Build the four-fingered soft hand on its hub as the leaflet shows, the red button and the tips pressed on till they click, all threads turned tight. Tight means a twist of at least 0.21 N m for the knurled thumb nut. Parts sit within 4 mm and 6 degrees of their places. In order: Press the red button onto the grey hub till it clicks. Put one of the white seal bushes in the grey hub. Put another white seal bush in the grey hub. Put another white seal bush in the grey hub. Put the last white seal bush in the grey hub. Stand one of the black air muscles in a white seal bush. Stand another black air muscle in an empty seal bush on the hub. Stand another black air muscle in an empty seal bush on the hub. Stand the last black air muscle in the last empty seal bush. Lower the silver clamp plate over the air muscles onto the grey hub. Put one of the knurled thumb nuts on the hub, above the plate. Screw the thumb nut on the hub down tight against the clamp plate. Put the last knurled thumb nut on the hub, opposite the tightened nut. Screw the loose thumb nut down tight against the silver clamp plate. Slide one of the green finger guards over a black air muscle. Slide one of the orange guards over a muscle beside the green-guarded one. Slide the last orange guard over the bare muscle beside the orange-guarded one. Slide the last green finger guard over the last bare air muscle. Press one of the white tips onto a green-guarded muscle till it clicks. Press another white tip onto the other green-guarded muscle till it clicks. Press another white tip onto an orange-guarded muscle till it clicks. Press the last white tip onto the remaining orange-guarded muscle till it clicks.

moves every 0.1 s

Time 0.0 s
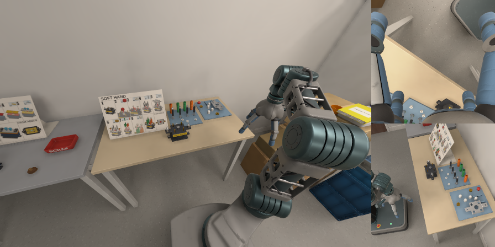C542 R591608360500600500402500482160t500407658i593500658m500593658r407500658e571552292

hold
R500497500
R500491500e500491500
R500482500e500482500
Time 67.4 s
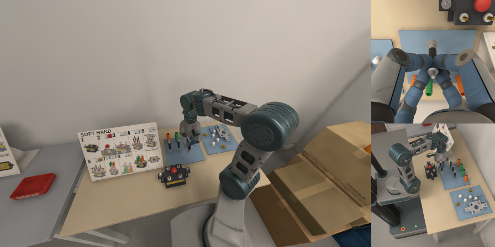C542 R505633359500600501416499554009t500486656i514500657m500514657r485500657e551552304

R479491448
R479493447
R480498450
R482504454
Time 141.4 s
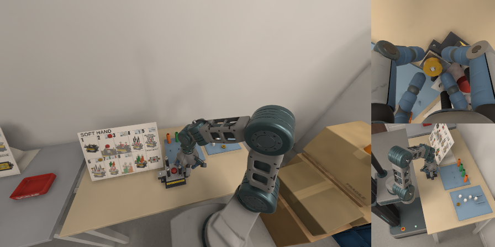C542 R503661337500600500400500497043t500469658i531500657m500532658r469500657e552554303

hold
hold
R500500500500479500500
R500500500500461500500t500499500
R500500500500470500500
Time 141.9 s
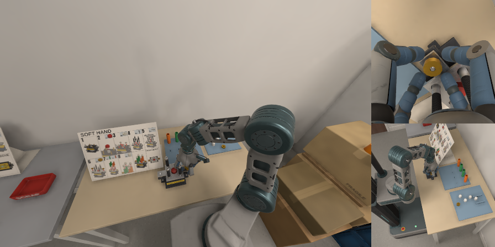C542 R503661337500600500407500464043t500469658i531500657m500531657r469500657e552554303

R500499500500488500500
hold
R500500500
hold
Rt500505500i495500500m500495500r505500500
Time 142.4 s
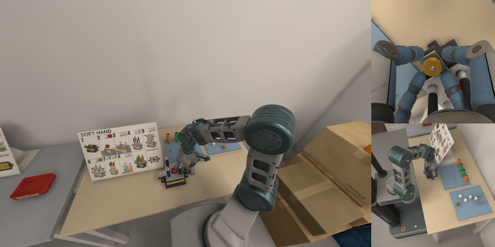C542 R503661337500600500409500459044t500469658i531500657m500531657r469500657e552554304

hold
Rt500505500i495500500m500495500r505500500
Rt500506500i495500500m500495500r505500500
Rt500505500i495500500m500495500r505500500
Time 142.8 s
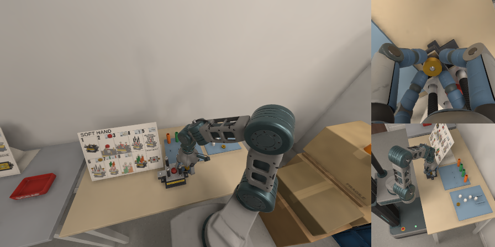C542 R503661337500600500409500459032t500475658i526500657m500526658r474500657e552554304

Rt500506500i495500500m500495500r505500500
Rt500506500i495500500m500495500r501500500
Rt500501500i495500500m500498500
Rt500504498i497500498m500496498r505500498
Rt500515492i480500489m500478488r524500488
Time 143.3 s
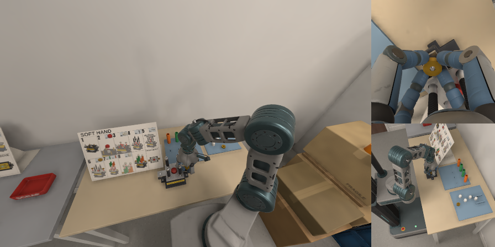C542 R503661337500600500409500459025t500478658i521500658m500523658r476500658e552554304

Rt500524486i468500479m500466479r535500479
Rt500524485i467500478m500465477r535500477
R500499500500503500500t500526484i464500475m500462474r538500474
R500499500500513500500t500529482i461500471m500459470r542500470
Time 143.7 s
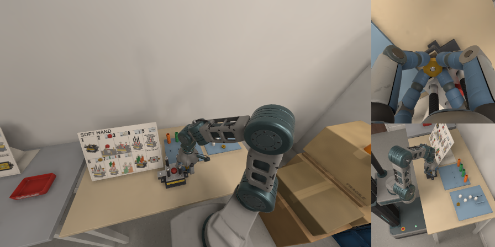C542 R503661337500600500407500463021t500480657i519500657m500521657r479500657e552554304

R500499500500522500500t500530481i459500468m500457467r544500467
R500499500500525500500
R500499500500523500500r543500467
R500499500500514499500
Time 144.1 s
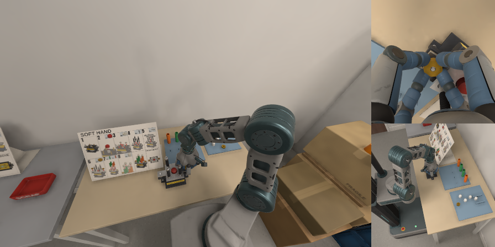C542 R503661337499600500400500492021t500481657i519500657m500520657r479500657e552554303

hold
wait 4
R500498500500502500500
hold
hold
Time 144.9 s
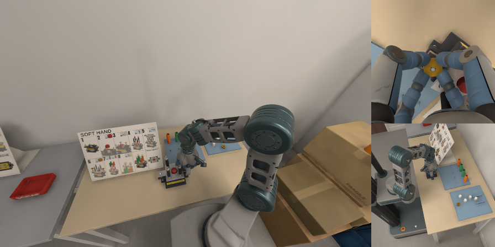C542 R503661337500600500400500496021t500481657i519500657m500520657r479500657e551554304

Rt500520489i470500481m500469481r531500481
Rt500505498i492500497m500492497r508500497
Rt500498500i502500500m500502500r498500500
Rt500496500i504500500m500503500r497500500
Rt500494499i507500499m500506499r494500499
Rt500493500i507500500m500507500r493500500
